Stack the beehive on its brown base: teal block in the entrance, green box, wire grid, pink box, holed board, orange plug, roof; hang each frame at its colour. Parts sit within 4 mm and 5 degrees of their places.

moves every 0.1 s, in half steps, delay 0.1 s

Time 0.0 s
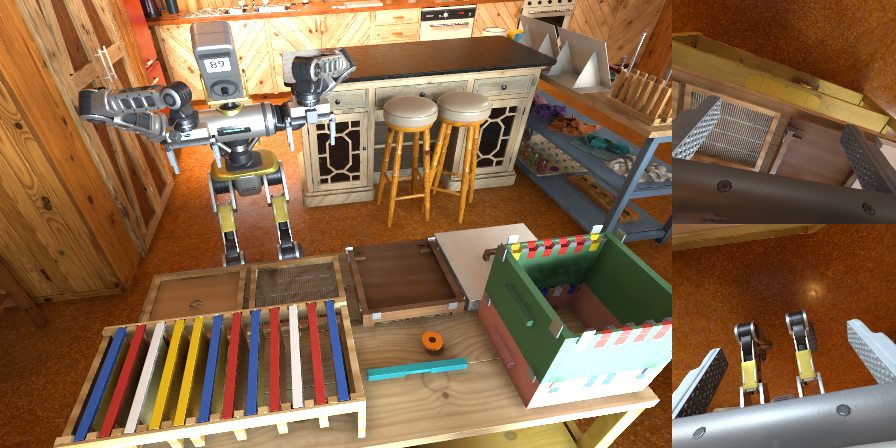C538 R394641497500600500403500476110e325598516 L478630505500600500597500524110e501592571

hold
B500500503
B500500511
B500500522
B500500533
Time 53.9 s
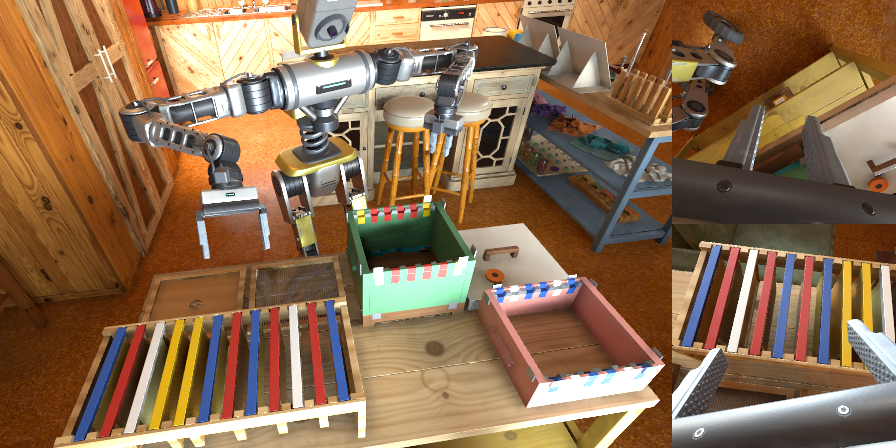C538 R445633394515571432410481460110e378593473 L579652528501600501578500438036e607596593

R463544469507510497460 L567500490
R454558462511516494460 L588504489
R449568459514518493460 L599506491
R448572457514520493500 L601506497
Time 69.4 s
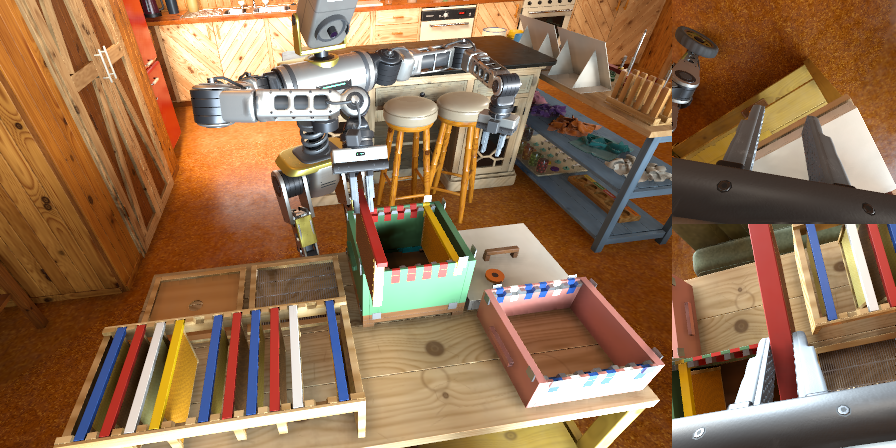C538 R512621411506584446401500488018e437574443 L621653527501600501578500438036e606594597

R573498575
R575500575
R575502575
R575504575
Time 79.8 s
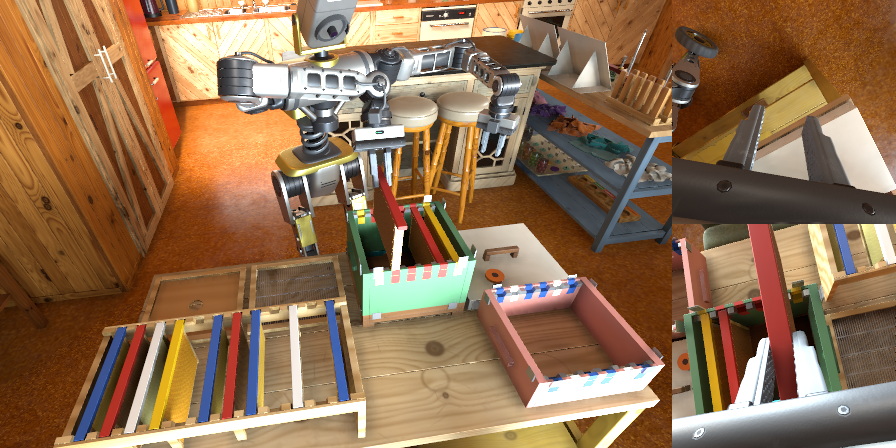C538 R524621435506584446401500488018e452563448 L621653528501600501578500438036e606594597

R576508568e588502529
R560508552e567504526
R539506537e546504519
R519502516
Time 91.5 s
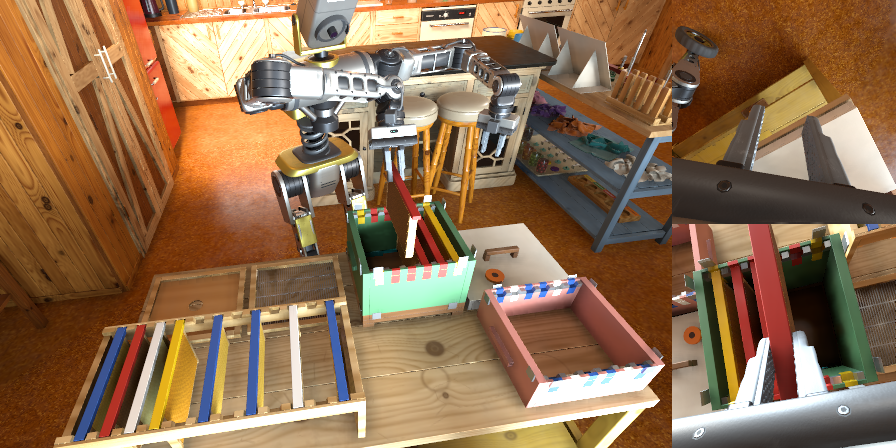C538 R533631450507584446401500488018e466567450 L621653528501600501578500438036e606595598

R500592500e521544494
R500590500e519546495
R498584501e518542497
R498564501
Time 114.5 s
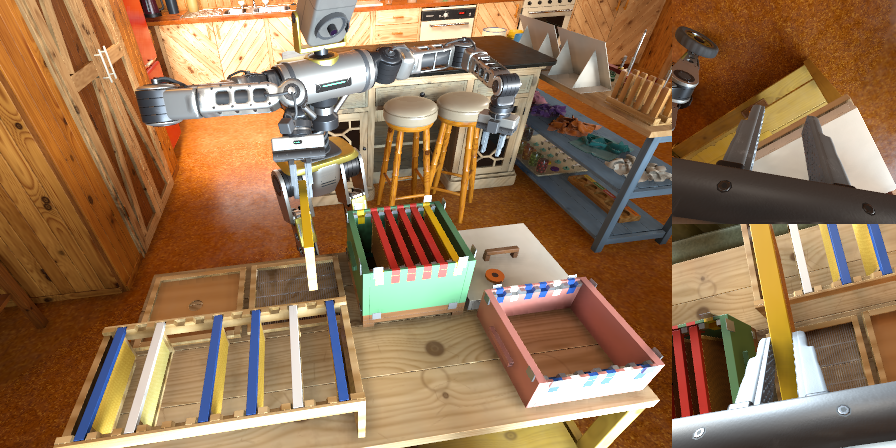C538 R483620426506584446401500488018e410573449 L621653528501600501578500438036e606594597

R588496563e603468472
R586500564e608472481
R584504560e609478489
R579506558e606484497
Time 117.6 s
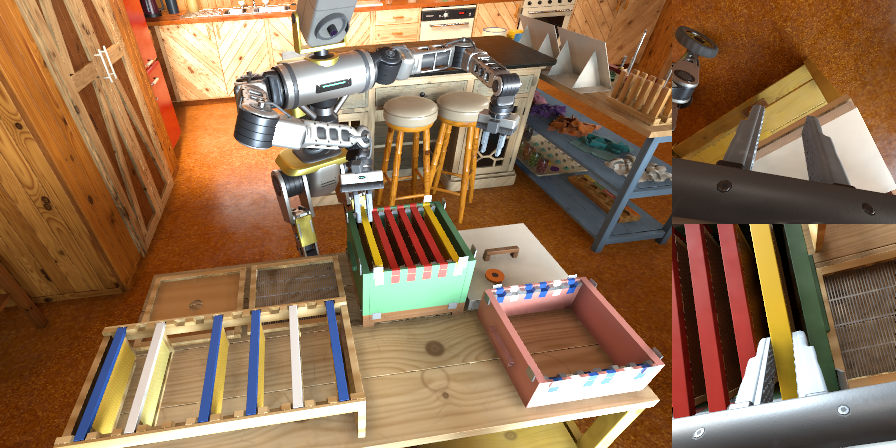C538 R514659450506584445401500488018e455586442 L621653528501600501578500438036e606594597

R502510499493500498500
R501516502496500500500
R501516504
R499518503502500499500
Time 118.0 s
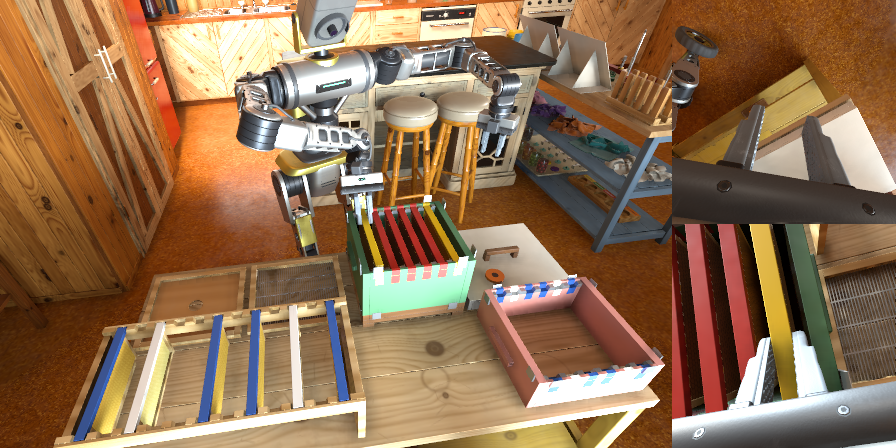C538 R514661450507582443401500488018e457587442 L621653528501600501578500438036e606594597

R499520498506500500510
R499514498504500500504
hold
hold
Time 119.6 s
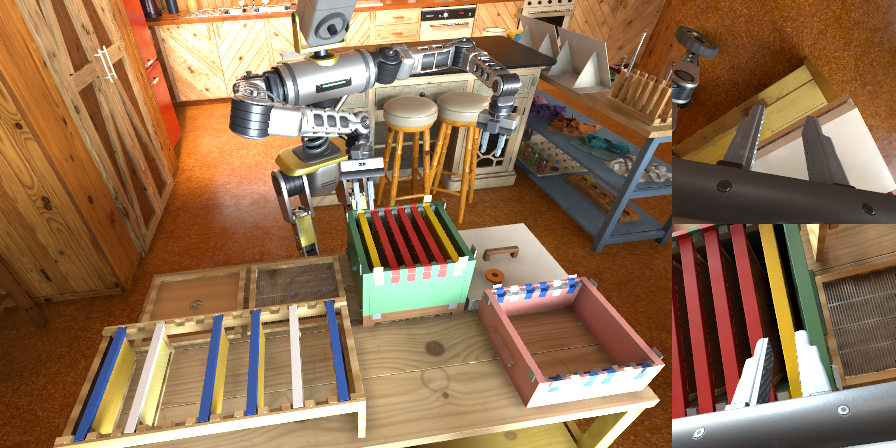C538 R514650450507583445401500488022e453580442 L621653528501600501578500438036e606594597

B500500491
B500500476
L499500498 B500500459
R497502499 L499500496 B500500445
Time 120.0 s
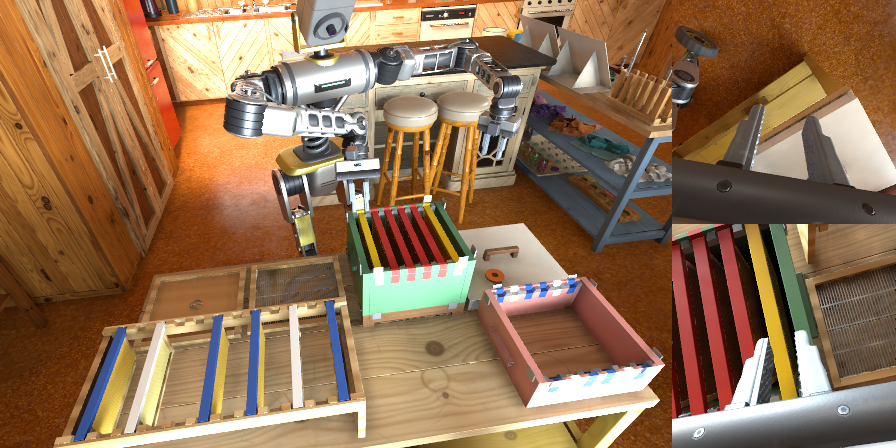C538 R509650448505583445400500492022e450580443 L620653521501600501575500434036e607593594

R497500499 B500500437
R497500499 B500500434
B500500437
B500500444
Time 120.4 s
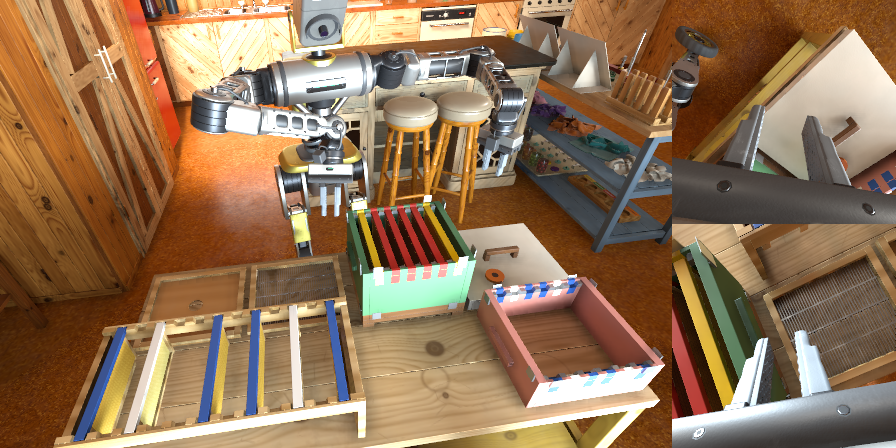C538 R489650445494583445401500511022e430580451 L611653495501600501561500421036e613594570

B500500456
B500500471
R503500501 L501500502 B500500488
R504500500 L501500504
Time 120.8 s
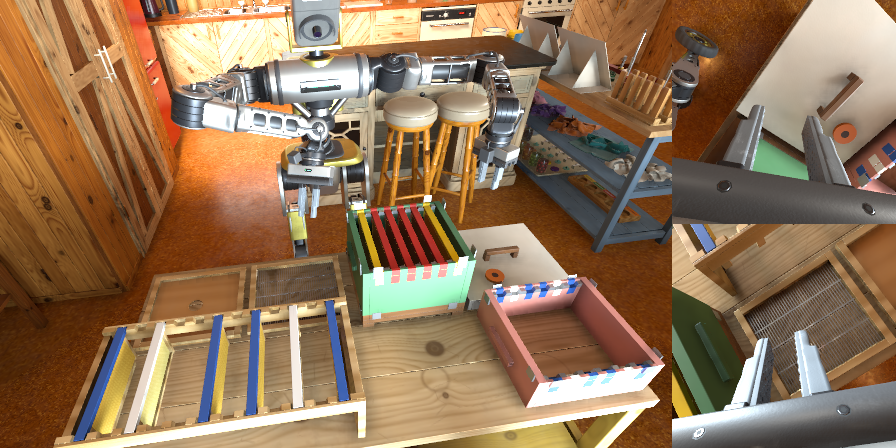C538 R476650445488583446403501523022e417580459 L603653480501600501552500414036e614594552

hold
hold
hold
R488512490502500499503 L481496501500500500493
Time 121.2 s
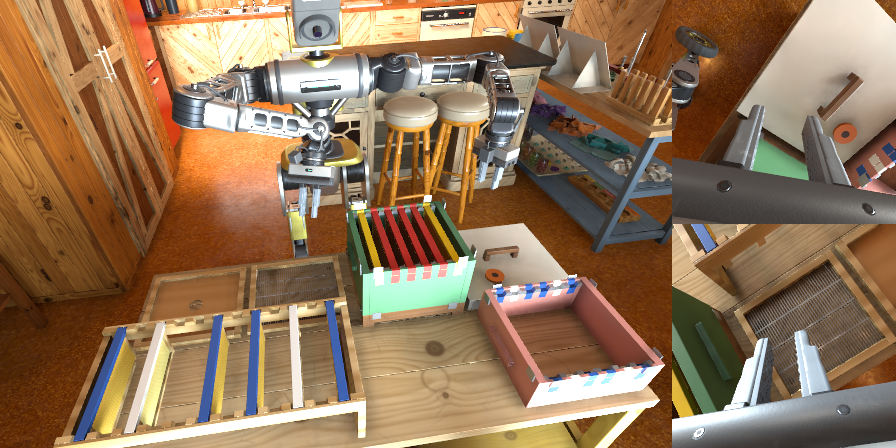C538 R477650445488583446403500523022e417580459 L604653481501600501552500414036e614593552

R475526479504498499500 L456494502
R460546466510494498500 L428492501500502500500
R450560457516488496500 L406490501
R445568454522484496500 L396492502500504500500
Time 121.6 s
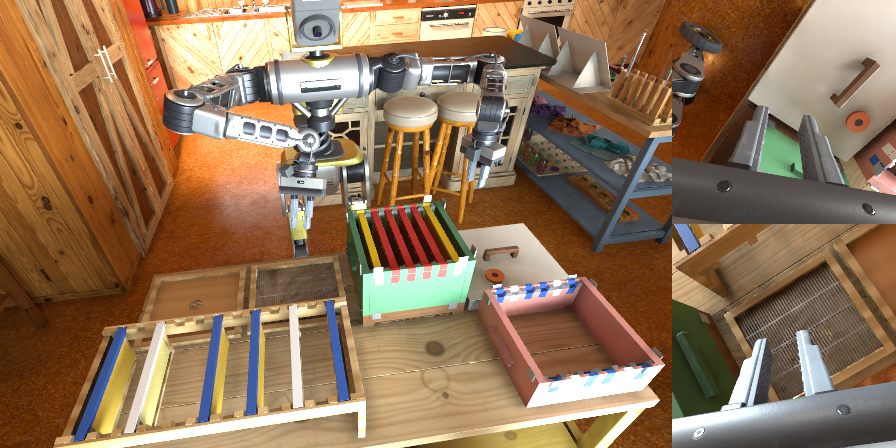C538 R470657439490586450402500520025e411583460 L592652481501600501551500414029e614594550

R444570453526484495500e440524522 L394494503500508500500
R445572454526484497500e456522519 L394498503501508502500
R445574456526484497500e469528514 L394502501501508502500
R444574459527484498500e480532510 L394506501500510500500
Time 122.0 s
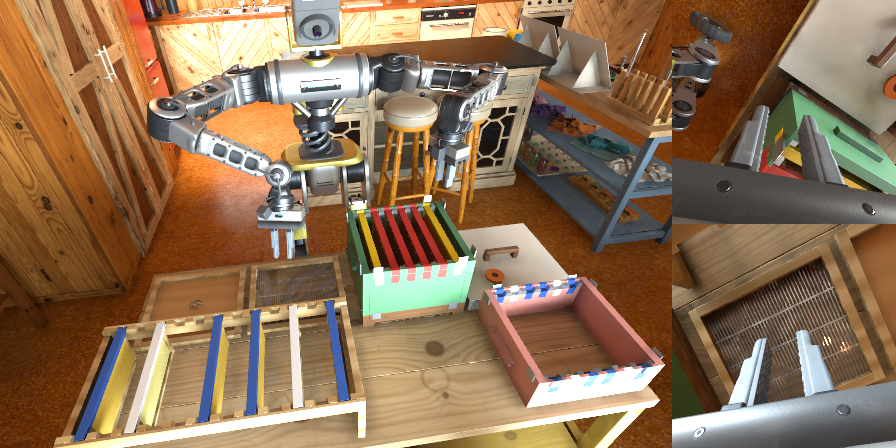C538 R458673429497594467400500508025e398589464 L569651482501600501547500412029e613599540

R445574461525482499500e491534505 L394508503500510500500
R444574463525482499500e506538498 L394512503501510502500
R444574463526482501500 L394514503501510502500
R444574465524484502500 L394518503501510502500e444534408
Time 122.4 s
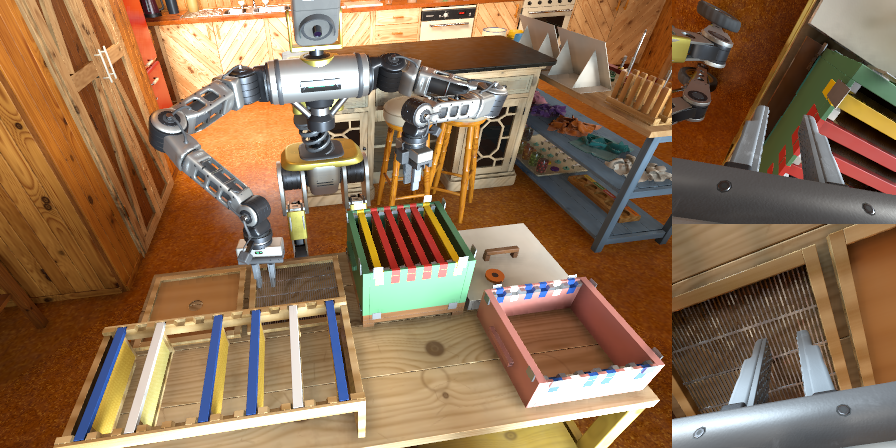C538 R446689420501599486400500496025e396597465 L546653482501600500540500408029e608606521

R447568466520486501500 L396520500501510502500
R458552473511492502500 L397524498498508501500
R471536481504496500500 L397528498498508501500
R486518490 L398532495501510502500
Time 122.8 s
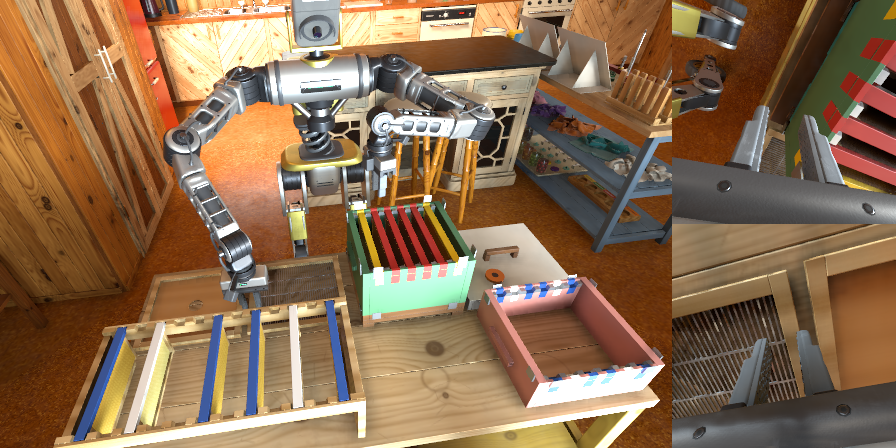C538 R436703414500600500401500487025e402609464 L520659481501600500533500406029e589616497

L400536490501510502500
L403542485500510500500
L408546481500510500500
L414554476499510503500
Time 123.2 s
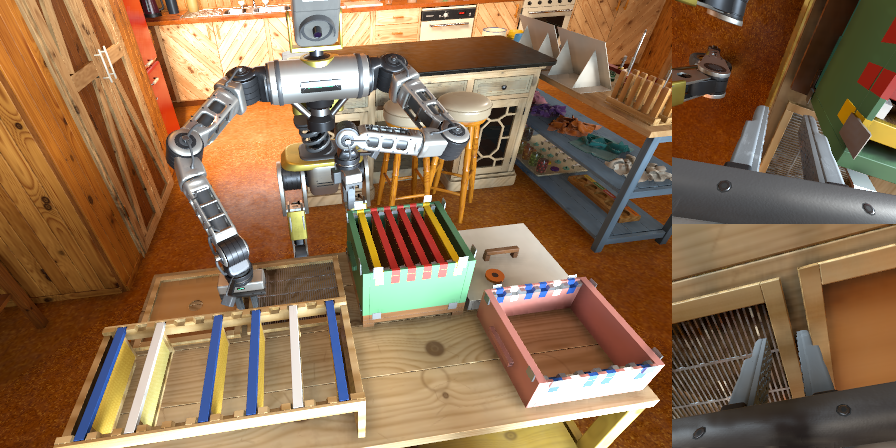C538 R435704413500600499401500487025e402610465 L502666478501600501526500404029e574621488

L419560472499510503500
L424568468499510503500
L429574469499510503500
L434576471499508503500
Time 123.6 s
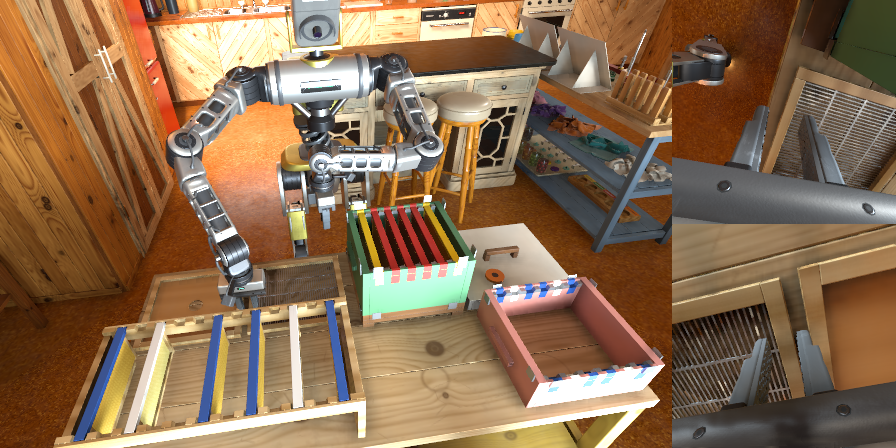C538 R435704413500600499401500487025e402610465 L484680472501600500519500402029e557627484

L436578472500508500500
L439580474500506500500
L444578476499504503500
L459562481499504503500
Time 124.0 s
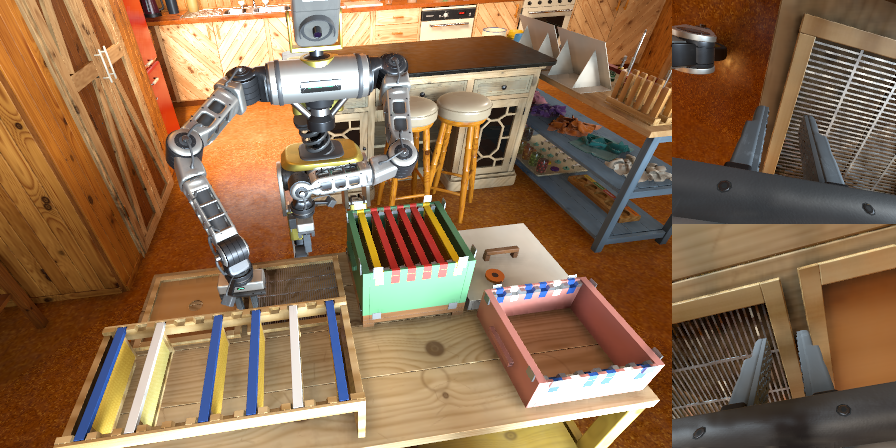C538 R435704413500600499401500487025e402610465 L470697466501600501514500401029e541633485

L474542486
L488522492
hold
hold
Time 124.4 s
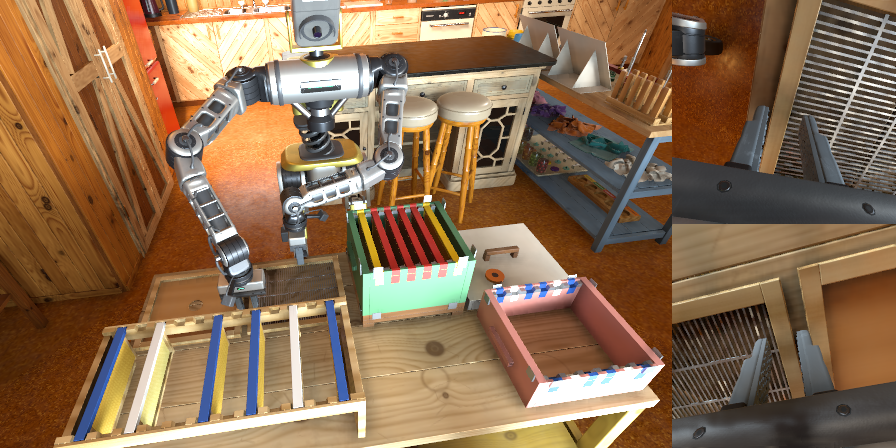C538 R435704413500600499401500487025e402610465 L465705464500600500513500401029e532635487

hold
hold
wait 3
R501508502 L501508502
R501514502 L501514504
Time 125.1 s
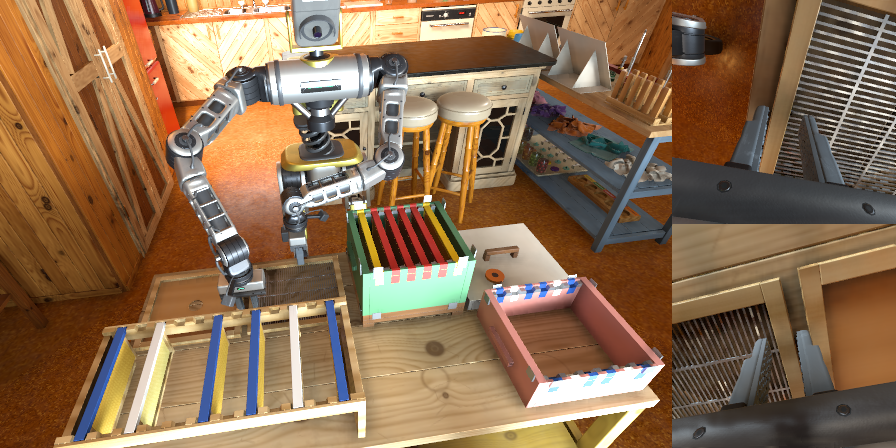C538 R435704413500600499401500487025e402610465 L465705464500600500513500401029e532635487

R503522501 L501520504
R502526499 L501520502
R500518500 L500514500
hold
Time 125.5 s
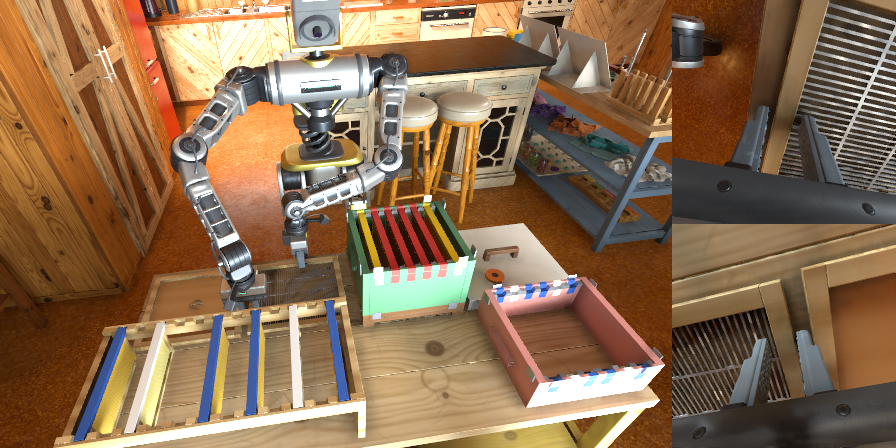C538 R436709413500600499401500487025e404613465 L466709464500600500513500401029e532637488

hold
R500500500500500500475 L500500500500500500471
hold
hold
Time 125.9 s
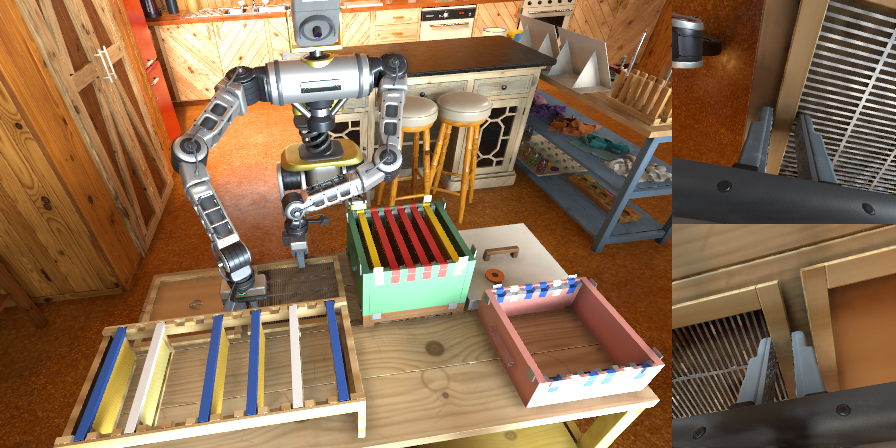C538 R435709413500600499401500487016e404613465 L466709465500600500513500401016e532637488

L500500500
L500498500
R501494502 L500492500
R498486501 L500484500e501488491
R498472501 L499472498
R498466501 L499466498
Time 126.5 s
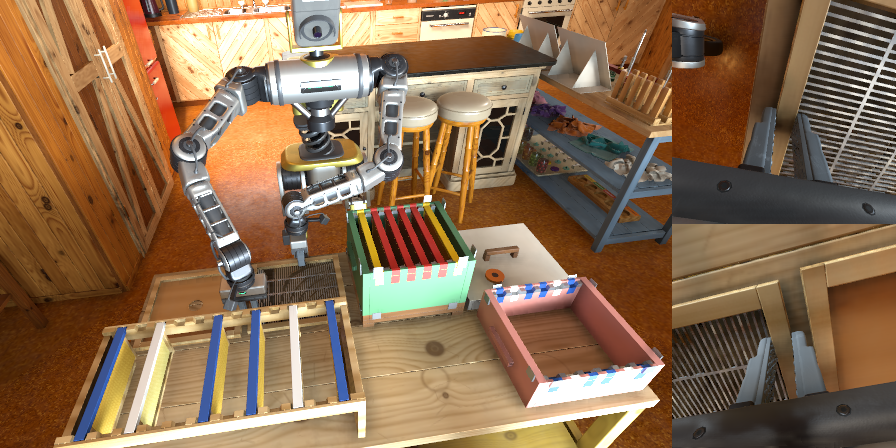C538 R435708414500600499401500487017e404612465 L466708465500600500513500401017e532636488

R500476500 L500474500
hold
R500498500
hold
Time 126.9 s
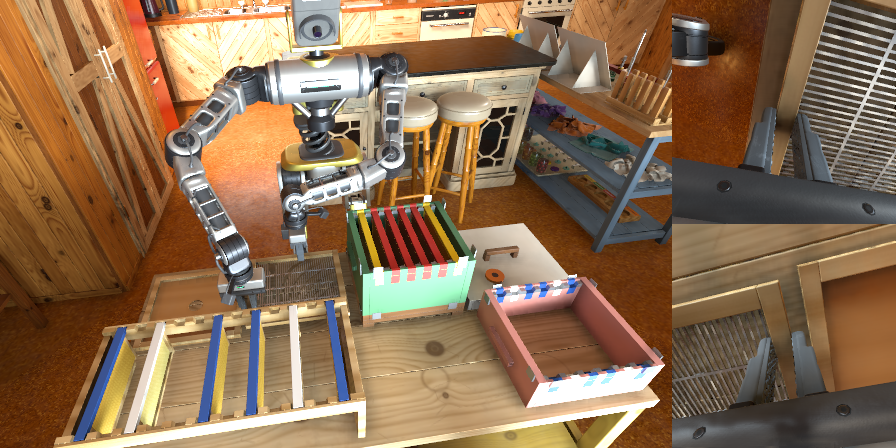C538 R435703414500600500401500487017e401609465 L466703465500600501513501401017e533634486

R500496500 L499496498
R499480498 L499478496
R496456495e487468499 L496454495
R495428493e479450501 L495428491
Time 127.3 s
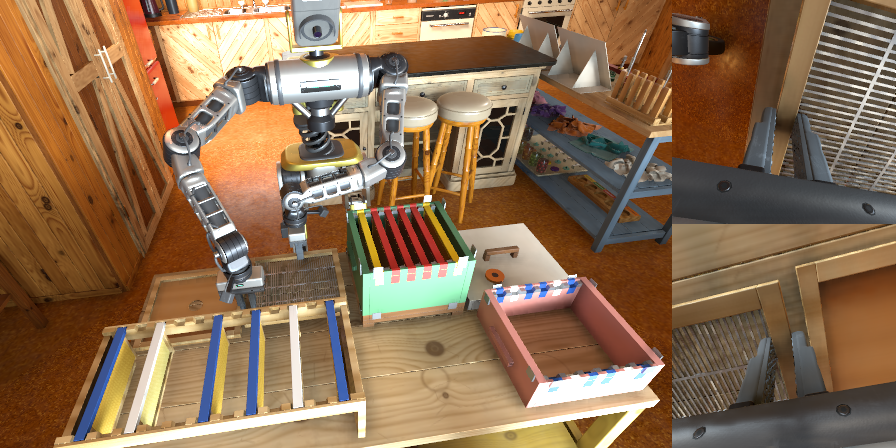C538 R435700413500600499401500487017e401608465 L465700464500600500513500401017e533634486

R493410492 L492410490
R492402490 L491400488
R490400491 L489400487
R489398489 L488398485
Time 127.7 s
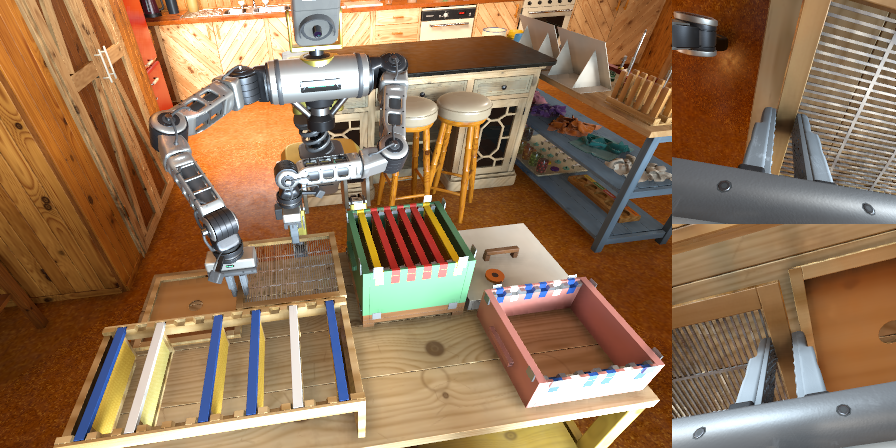C538 R433677411500600499401500487017e394595466 L463678462500600500513500401017e533624481

R493400488e488450509 L491398486498498501500
R502402489 L501400487e499446479
R516404492 L515404488498500501500e512432476
R541416495 L542414493e542424476
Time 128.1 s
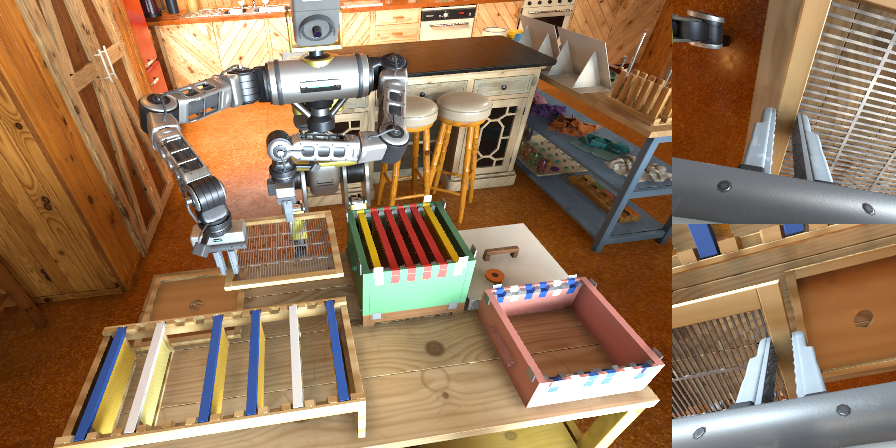C538 R433656408500600499401500487017e393585467 L464656459500600500513500401017e533612476

R568430500497500499500 L566428499e568438483
R587446504 L586446502e585448492
R595460509 L594460506e594456501
R600472510 L597472509e593472510
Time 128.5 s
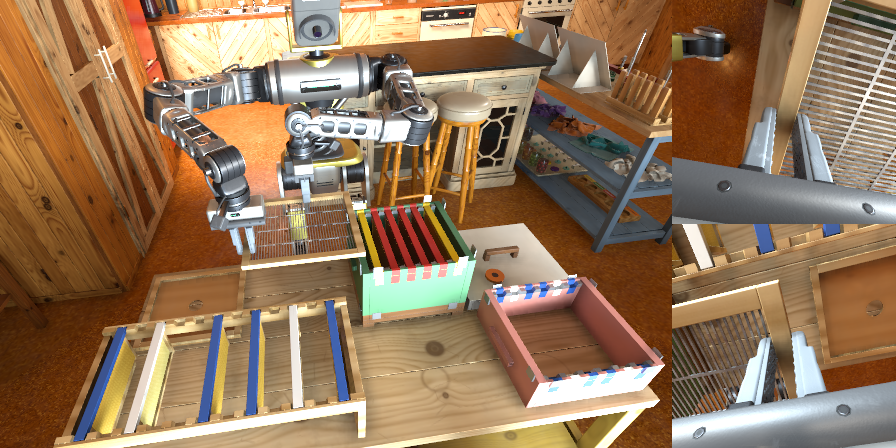C538 R447644409500600498401500488017e399580465 L478645460500600499513499401017e545603474

R602482511 L600480510e592488519
R605490512 L602488509
R605496512 L604494510499500498500
R603504513 L602504511
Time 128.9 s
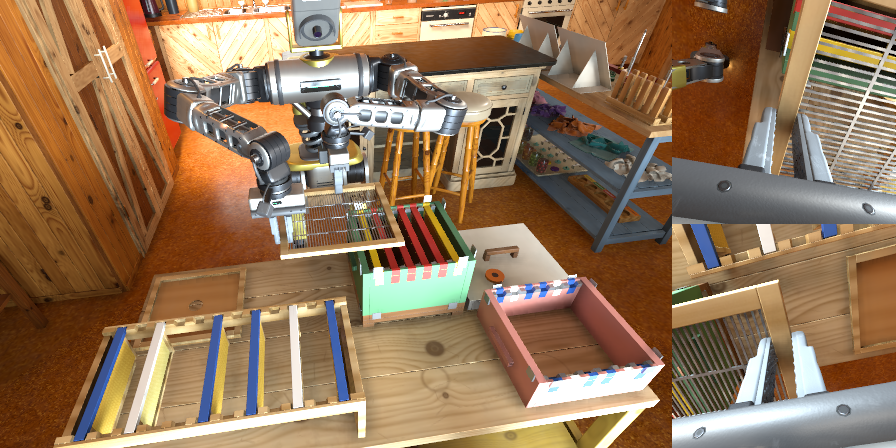C538 R469640412500600498401500488017e413578460 L500641463500600499513499401017e566599478

R602510511 L602510509
R602518511e587510493 L602518509
R602524511 L600524510
R600530512 L598530511
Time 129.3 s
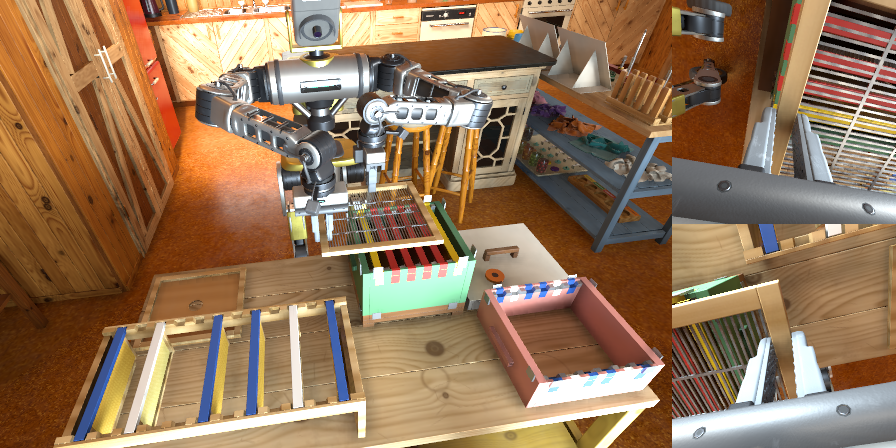C538 R491643414500600498401500488017e431580458 L521643465500600499512499401017e585601489

R593534510 L591534511
R574530509 L571530508
R551522506 L549522505
R527512503 L524512502
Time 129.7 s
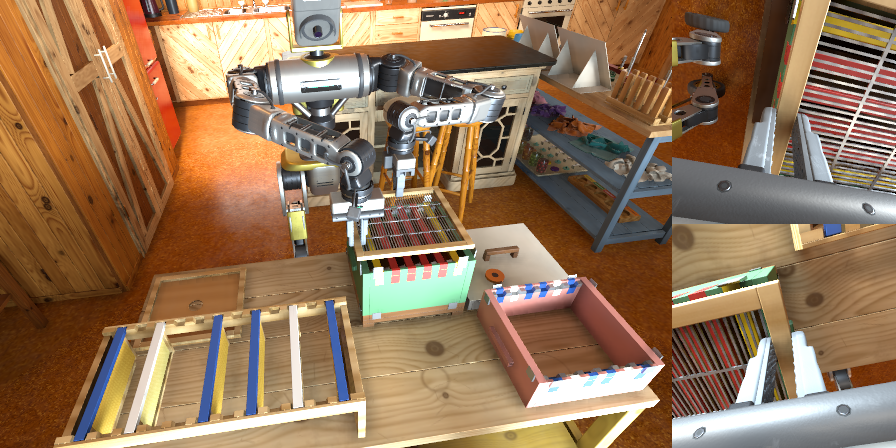C538 R508649417500600499401500488017e449586460 L539650468500600499512499401017e599603504

R509506501
hold
hold
R502516499499498496500 L500512500499498498500
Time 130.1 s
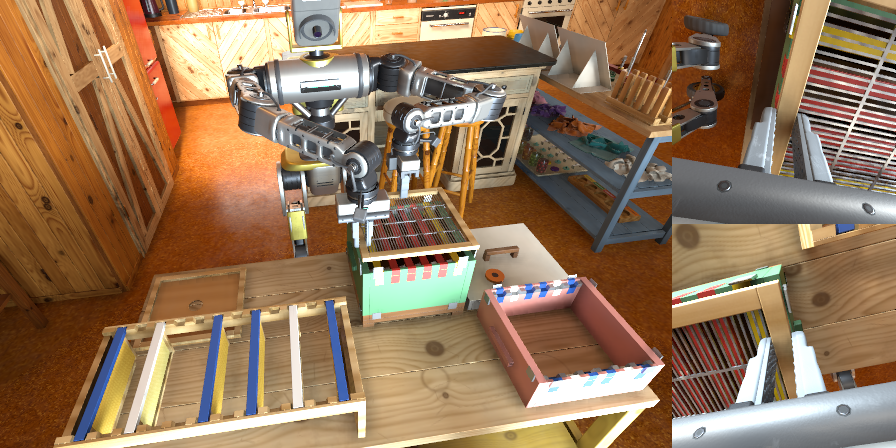C538 R510650417500600499401500488017e453587461 L541651468501600499513499401017e601603507

R502530499 L500526500
R501538497 L499534498
R501538497 L499534498
R500530500 L499528498
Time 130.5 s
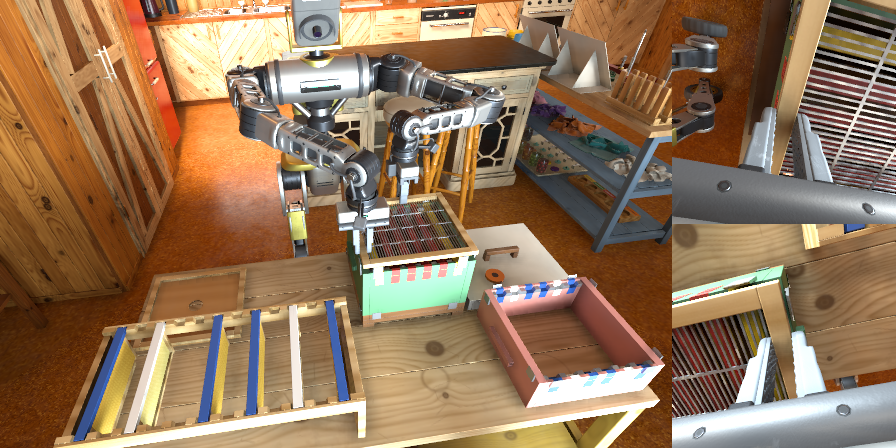C538 R510656417501600498401501487017e453590461 L541656468502600499513499401017e601605507

R500520500500500500511 L500520500500500500511e497502499
R500510500 L500508500e499496498
hold
hold
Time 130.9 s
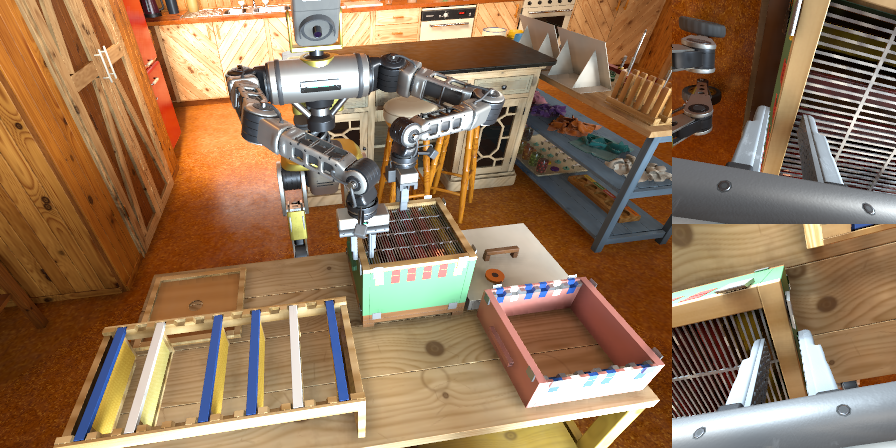C538 R511660417501600499401501487028e453593461 L541660468502600499513498401028e601606507

R499496498 L500498500
R499482498e497482499 L500486500e500502500
R500466500 L500472500e501486497
R500460500 L501466502e501484497
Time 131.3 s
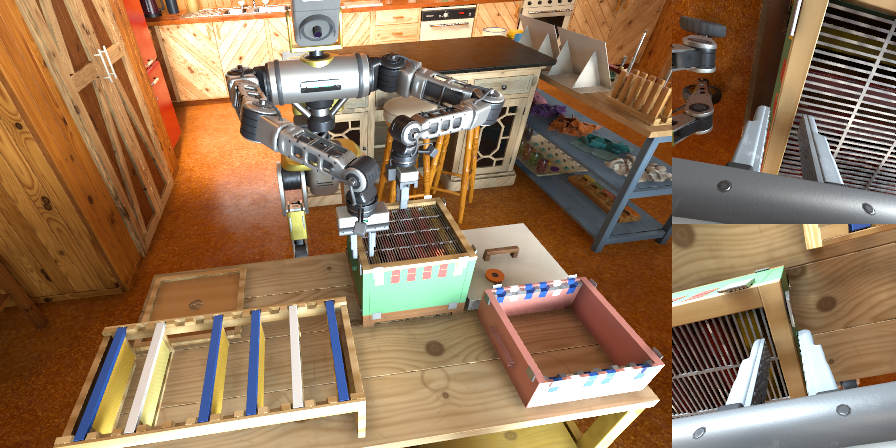C538 R510657417502600498401501487028e453591461 L541658468502600499513499401028e601606507

R500464500 L500468500e501486497
R500478500 L500482500
hold
hold
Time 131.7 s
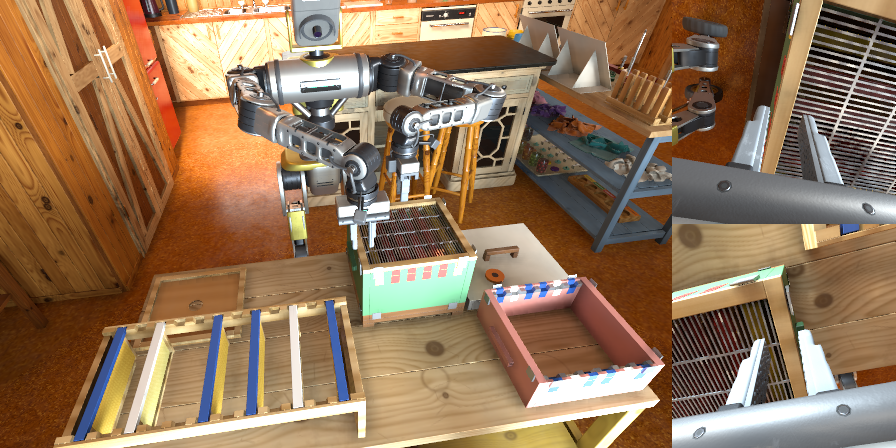C538 R510651417502600498401501487028e452587461 L541652468502600499513498401028e601603506

hold
B500500496
B500500484
B500500468
R496500500 L497500499 B500500452
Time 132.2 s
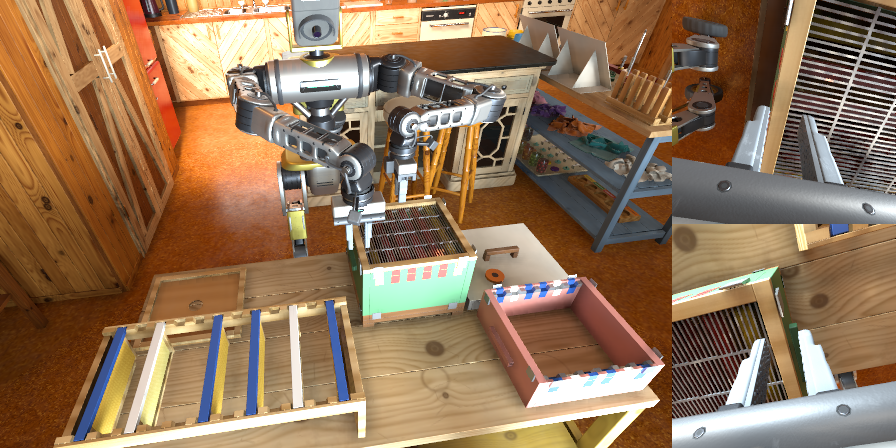C538 R506651416501600498401501490028e451587462 L538652466502600499510498401028e600603504

B500500441
B500500434
R500500500 B500500433
B500500437
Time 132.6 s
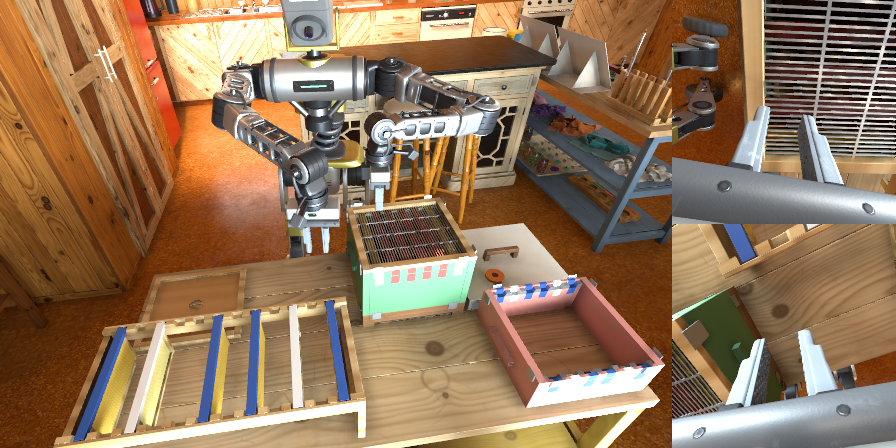C538 R481651414501600498400501508028e435587468 L521652457502600498492499400028e590603485

B500500445
B500500457
B500500473
hold
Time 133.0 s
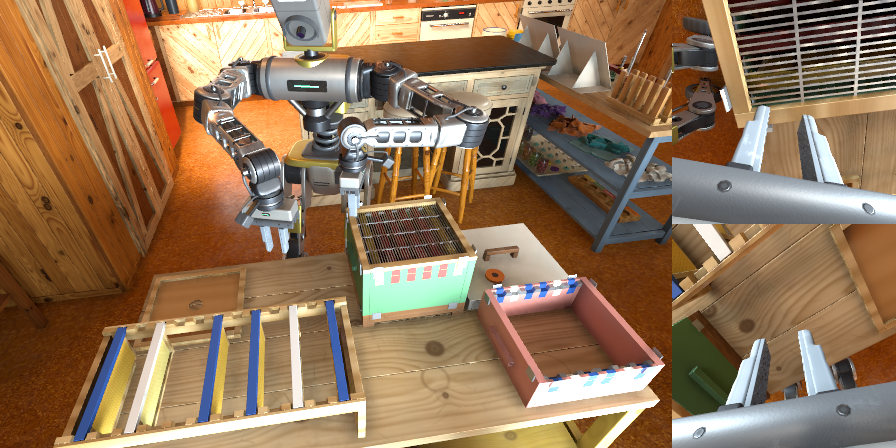C538 R459651416501600498403502523028e422587477 L506652453501600498477499403028e577603468

R504500500500500500500
hold
hold
hold
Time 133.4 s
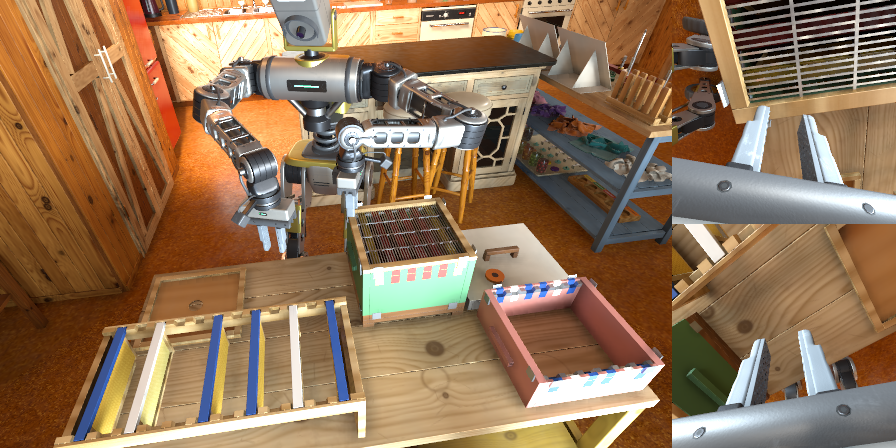C538 R459651416501600498403502524028e421587478 L506652452501600498476498403028e576603466

R480500510 L519496495
R459498522 L544492486499498498500
R432496534494504502500 L571488478499496496500
R412498544487510505500 L590484473500492494500
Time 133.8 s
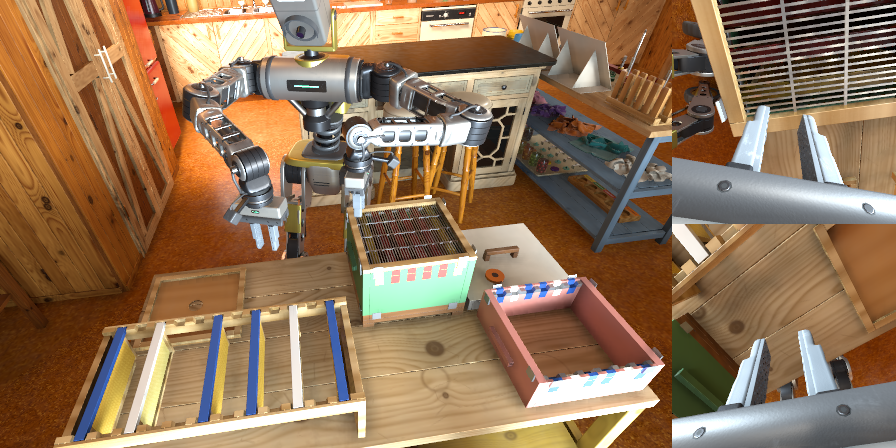C538 R453651419501600497403501524028e415586479 L512651450502600498477498403028e579602469

R400498548481514507500e382460550 L602484471498488490500
R399500550478518508500e394460559 L607488467498488488500
R399504550476520509500e404468563 L609492466498488488500
R401506550474520512500 L608492468500486487500
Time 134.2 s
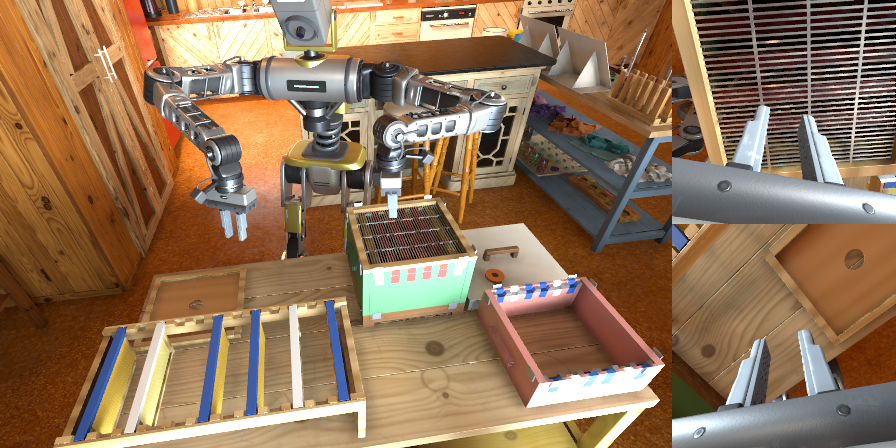C538 R431651429494598482407501536028e390578489 L535648444509600497485499401028e591599480

R399504548475518514500 L606496469499486485500
R399502550477518513500 L605500467499486485500
R399500550478520515500e439494572 L604504465500486487500
R399500550478520517500 L604510465500486487500
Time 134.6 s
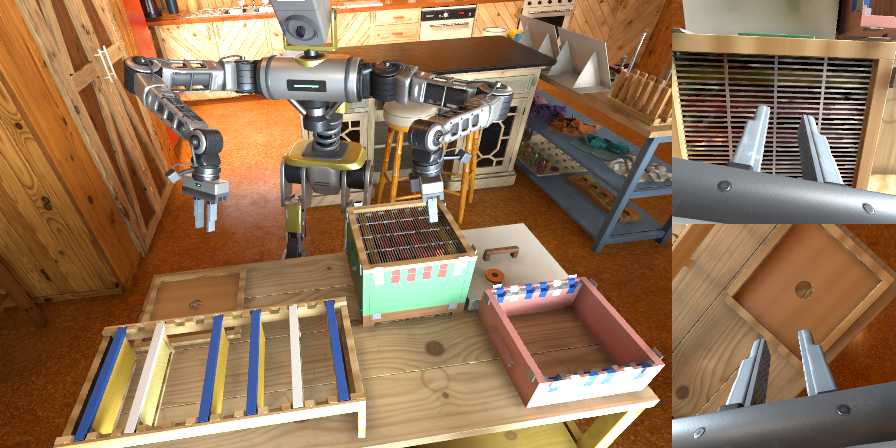C538 R409651439482592465413501548028e372575504 L558648437519598499495499400028e598596489

R401500550480518514500e443524581 L604518464500486487500
R405500548485514512500e446534584 L601524460500488487500
R425500541492508507500e461530572 L598532459500488487500
R450500527e476526551 L594540461500486487500
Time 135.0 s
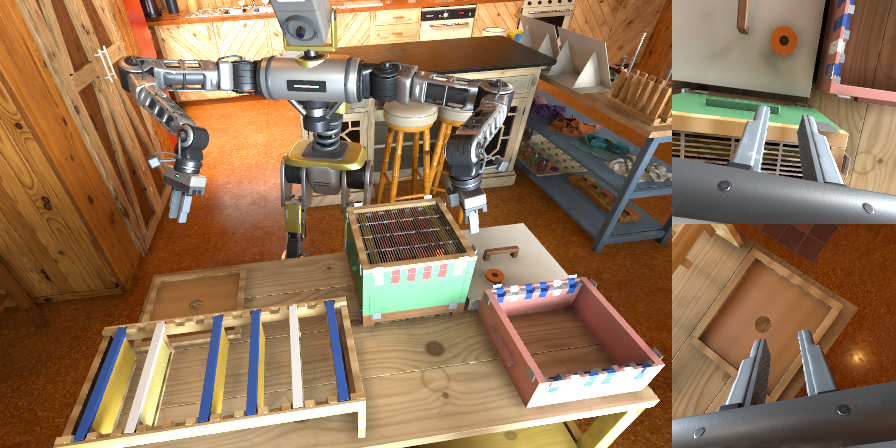C538 R388651450469584456419501559028e360579521 L580652430527596501505500400028e600596492

R477500513e486518531 L589548458500488489500
R493500503501500502500 L585554458499492492500
L583560459
L579562460
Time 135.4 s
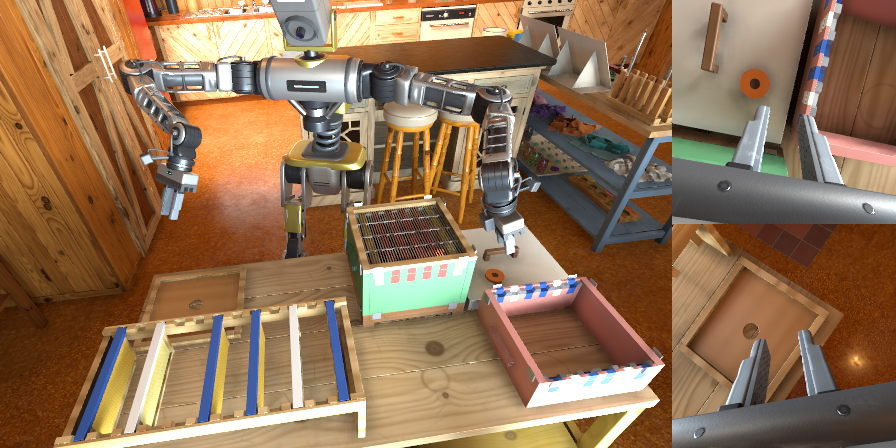C538 R383651452468584455419500559028e356583529 L600662421533594504513500401028e598599489

L573566462e473520467
L568566464e465524458
L552552472
L534536481
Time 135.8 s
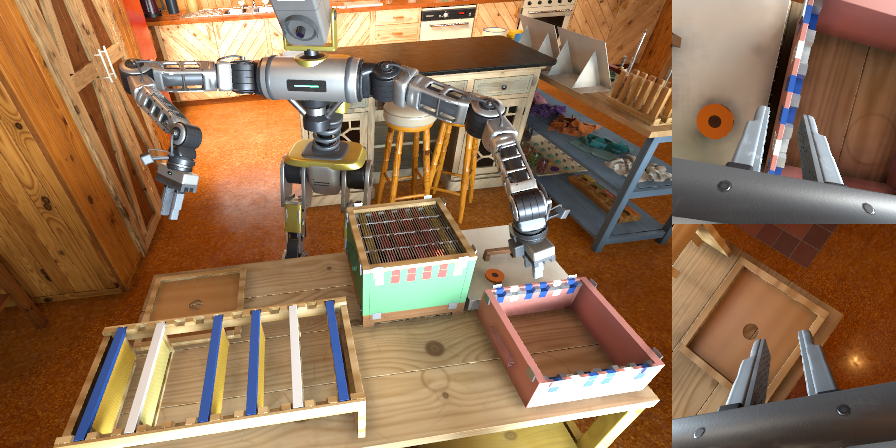C538 R383651452468584456419500559028e356582528 L617676414534594505513500401028e592604482

L515518488
hold
hold
hold
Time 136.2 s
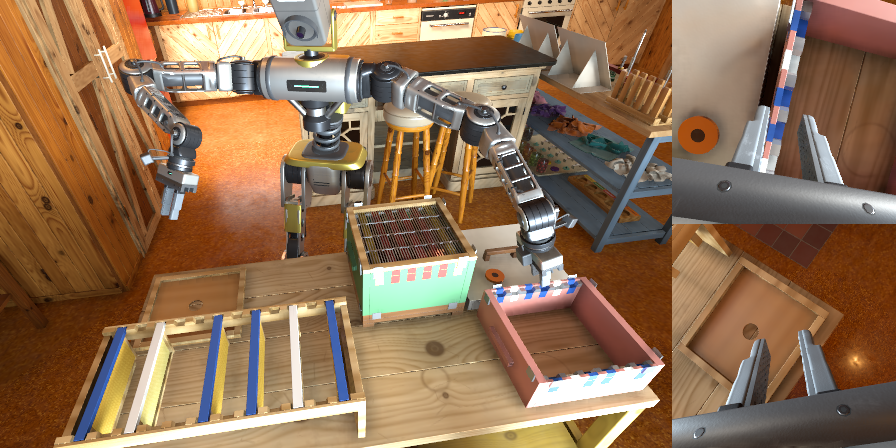C538 R383651452468584456419500559028e356582528 L620679412534594504513499401028e588607478

L501508502
L501516504502502499500
L499528503
L498538501500500500500
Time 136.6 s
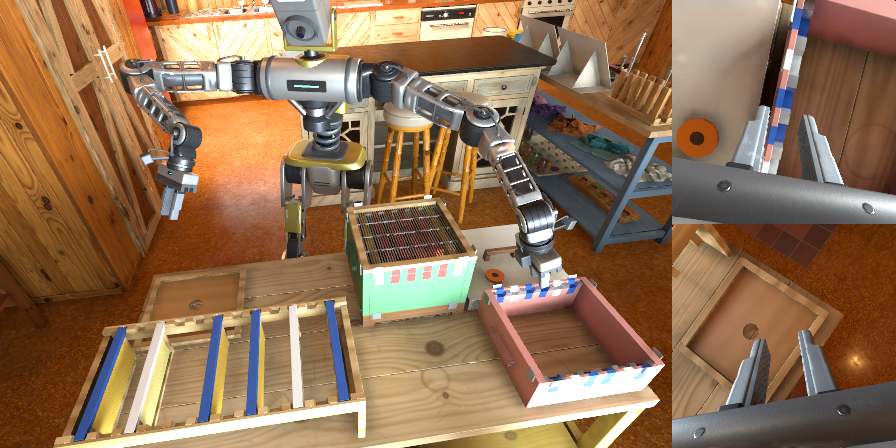C538 R383651452468584456419500559028e356582528 L620682413534594504512500401028e588607478

L500552500
L500564500
L499562498
L499552498
